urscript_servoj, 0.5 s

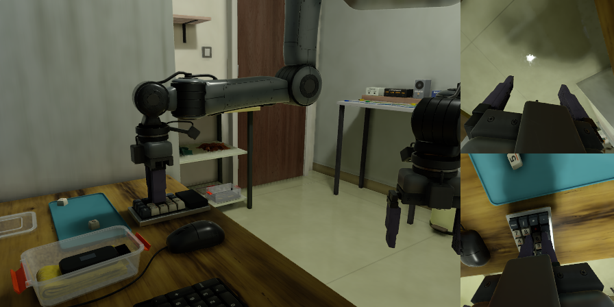R joints -3 -4 50 97 6 -92 -11, 268 -530 43, 1 0 -100, -71 -70 -1, 20. L joints -1 1 -44 90 8 -88 36, 321 -11 19, 0 0 -100, 0 -100 0, 94. Torso joints 516. Base. Camera 910 -208 308, -94 -23 -24, -23 97 -1
servoj([-0.0546, -0.0690, 0.8745, 1.6985, 0.1017, -1.6073, -0.1861]) # right
rq_move(202) # right
servoj([-0.0249, 0.0187, -0.7650, 1.5743, 0.1367, -1.5432, 0.6286]) # left
rq_move(0) # left
set_torso([0.516])
set_base([0.000, 0.000, 0.0000])

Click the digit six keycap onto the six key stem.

servoj([-0.0609, -0.0590, 0.8592, 1.7097, 0.1060, -1.6260, -0.1745]) # right
rq_move(255) # right
set_base([0.000, 0.000, 0.0001])
